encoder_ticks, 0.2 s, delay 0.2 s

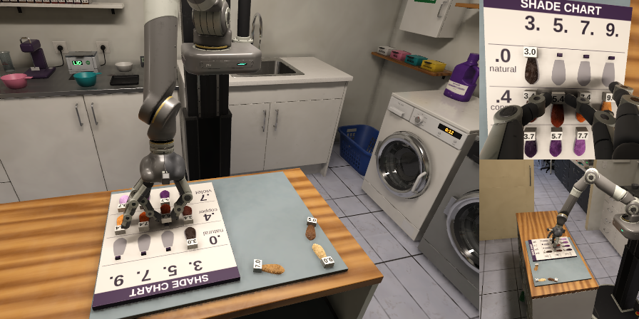R joints 27 55 4 102 -9 12 68, 604 -231 71, 22 -6 -97, -1 -100 6, 22, tips 0 -25 176, 30 99 174, 0 20 178, -30 99 174. Torso joints 968. Base. Camera 1218 -208 617, -81 24 -53, 26 97 4
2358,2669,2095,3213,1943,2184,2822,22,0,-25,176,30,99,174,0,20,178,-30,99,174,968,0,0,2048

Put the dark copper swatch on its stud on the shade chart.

2365,2690,2098,3201,1949,2176,2822,7,0,-21,175,30,102,173,0,14,176,-30,102,173,968,0,0,2048
